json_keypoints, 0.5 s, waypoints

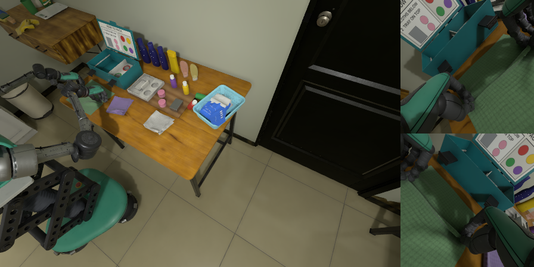R 562 41 727, 0 0 -100, 99 15 0, 0, tips 16 38 124, 21 51 126, 8 49 125, -13 47 122, -27 49 110. L 577 233 727, 0 1 -100, -95 30 0, 0, tips 16 -37 124, 21 -51 126, 8 -50 126, -13 -47 122, -27 -49 109. Base. Camera 230 -888 1528, 42 30 -86, 48 -87 -7
{"right": {"points": [562.0, 40.3, 847.4, 551.9, 39.2, 727.4, 571.7, 42.2, 727.4], "thumb": [16.1, 38.2, 124.1], "index": [21.2, 50.8, 125.7], "middle": [7.6, 48.8, 125.3], "ring": [-12.7, 46.9, 121.7], "little": [-27.1, 49.0, 109.6]}, "left": {"points": [576.9, 231.5, 847.2, 567.9, 235.5, 727.2, 587.0, 229.6, 727.2], "thumb": [15.7, -37.0, 124.3], "index": [21.2, -51.1, 125.8], "middle": [8.3, -49.9, 125.5], "ring": [-12.7, -47.1, 121.7], "little": [-27.1, -49.2, 109.4]}, "base": [0.0, 0.0, 0.000]}

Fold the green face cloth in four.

{"right": {"points": [564.5, 40.1, 891.5, 554.2, 39.6, 771.5, 574.0, 42.4, 771.5], "thumb": [19.7, 71.9, 106.3], "index": [19.5, 31.8, 116.3], "middle": [5.1, 39.2, 119.9], "ring": [-12.6, 47.3, 121.6], "little": [-27.0, 48.9, 109.6]}, "left": {"points": [580.4, 230.9, 890.7, 570.4, 235.6, 770.8, 589.5, 229.7, 770.7], "thumb": [20.1, -72.7, 106.3], "index": [19.1, -31.0, 115.7], "middle": [4.8, -39.6, 119.5], "ring": [-12.7, -47.6, 121.7], "little": [-27.0, -49.1, 109.4]}}
